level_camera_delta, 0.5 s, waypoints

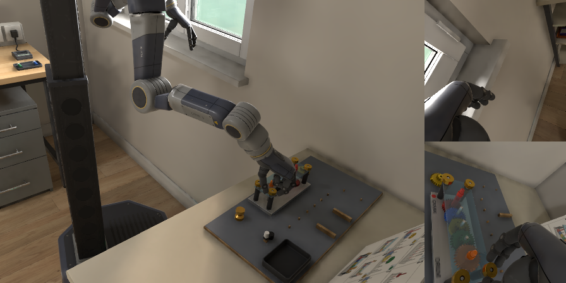R 206 582 723, -1 100 0, 100 1 8, 20, tips 15 29 124, 24 64 125, 7 64 124, -10 40 58, -22 40 53. L -106 419 1398, -17 98 -1, -98 -17 -7, 96, tips 15 12 123, 21 -106 124, 4 -106 125, -13 -107 122, -28 -104 102. Base. Camera 671, 4 53 85, 100 -8 0

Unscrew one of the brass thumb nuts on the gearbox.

R502498500500607499501t500500500i500501500m500501500r500500500l501501500 L500500500 B500500500
